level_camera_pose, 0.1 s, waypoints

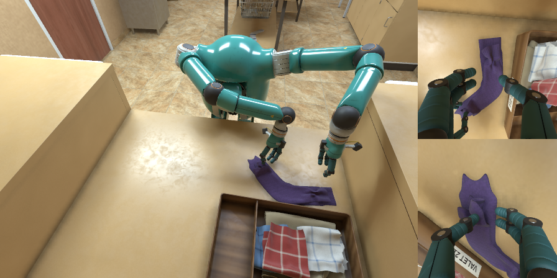R 230 839 564, -21 94 -27, 81 32 49, 28, tips 0 -23 145, 12 22 146, -12 22 146. L 404 716 441, 4 99 -14, -22 -12 -97, 39, tips 0 29 146, 12 -28 147, -12 -28 147. Base. Camera 878, -4 77 64, 100 5 0
R557710391479594473581532549028t500500500i500500500m500500500 L601679360504599486478488403039t500500500i500500500m500500500 B500500500

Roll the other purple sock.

R557700393479594472581533548030i500502500m500501500 L601679360505599486477488403039m500501500
